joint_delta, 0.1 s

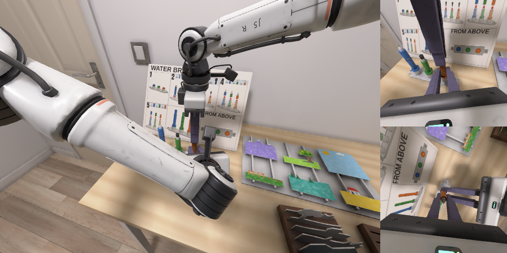R joints 132 16 -130 88 -46 72 156, 479 -102 967, 0 0 -100, -96 27 0, 19. L joints 115 -13 -118 110 -130 80 129, 473 -101 910, 83 -10 -54, -11 -99 0, 18. Torso joints 288. Base. Head -12 38. Camera 154 -18 1270, 77 -16 -62, -21 -98 0

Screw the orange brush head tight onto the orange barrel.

R499499499500501498505494 L500499499500499500500496
